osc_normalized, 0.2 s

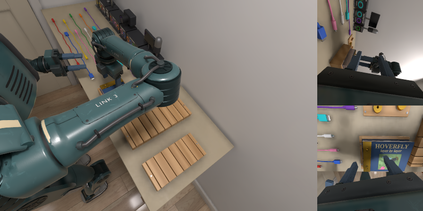R 383 50 104, 0 -1 -100, 12 -99 1, 76. L 325 188 136, 89 -45 2, 0 5 100, 50. Base. Camera 180 -378 665, 43 31 -85, 74 -65 14

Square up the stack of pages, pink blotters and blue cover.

[-0.007, -0.057, 0.003, 0.001, 0.000, 0.388, -1.00, 0.000, 0.000, 0.000, 0.000, 0.000, 0.000, 0.10, 0.000, 0.000, 0.000]
